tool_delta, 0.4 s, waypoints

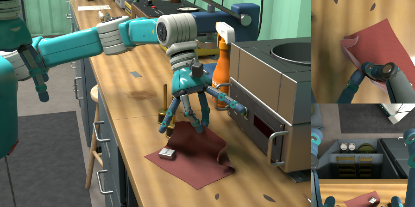R -253 258 697, 0 100 0, 52 0 85, 126, tips 0 -73 123, 72 0 123, 0 72 123, -72 0 123. L 91 384 793, 23 86 -46, -59 -25 -77, 0, tips 0 6 123, 98 0 106, 0 -6 121, -100 0 105. Camera 1345, 0 38 92, 100 1 0

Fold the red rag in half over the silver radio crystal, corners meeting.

R500500500 L486540513511498503500t500497499i500500500m500509495r500500500
